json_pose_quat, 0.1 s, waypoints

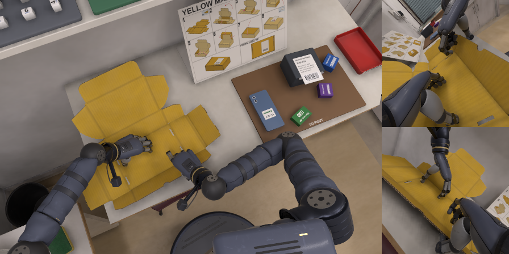R 411 -6 890, 23 5 -97, 95 20 24, 30, tips 17 16 107, 16 78 107, 6 44 74, -10 40 66, -21 39 60. L 518 104 877, 2 -1 -100, -4 100 -1, 83, tips 17 2 124, 21 -96 125, 4 -97 125, -12 -97 122, -28 -96 107. Base. Camera 173 81 1945, 31 -18 -94, -49 -87 0
{"right": {"position": [0.411, -0.006, 0.890], "rotation": [0.075, 0.627, 0.769, 0.094], "gripper": 0.030, "thumb": [0.017, 0.016, 0.107], "index": [0.016, 0.078, 0.107], "middle": [0.006, 0.044, 0.074], "ring": [-0.010, 0.040, 0.066], "little": [-0.021, 0.039, 0.060]}, "left": {"position": [0.518, 0.104, 0.877], "rotation": [0.011, -0.019, 1.000, -0.006], "gripper": 0.083, "thumb": [0.017, 0.002, 0.124], "index": [0.021, -0.096, 0.125], "middle": [0.004, -0.097, 0.125], "ring": [-0.012, -0.097, 0.122], "little": [-0.028, -0.096, 0.107]}, "base": [0.000, 0.000, 0.000]}

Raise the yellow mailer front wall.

{"right": {"position": [0.447, -0.007, 0.911], "rotation": [0.068, 0.628, 0.770, 0.090], "gripper": 0.029, "thumb": [0.015, 0.018, 0.106], "index": [0.016, 0.077, 0.107], "middle": [0.006, 0.043, 0.074], "little": [-0.021, 0.039, 0.059]}, "left": {"position": [0.513, 0.105, 0.858], "rotation": [0.002, -0.010, 1.000, 0.008], "gripper": 0.082, "thumb": [0.016, -0.002, 0.125], "index": [0.021, -0.095, 0.125], "middle": [0.006, -0.102, 0.127], "little": [-0.028, -0.097, 0.106]}}
